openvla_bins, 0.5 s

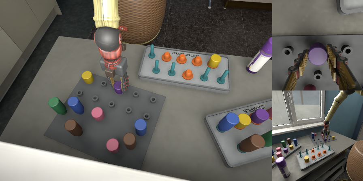R -77 -21 787, 4 51 86, 94 28 -21, 46. Base. Camera 711, -4 -51 -86

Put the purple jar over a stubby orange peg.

137 106 102 128 128 128 86 128 128 128
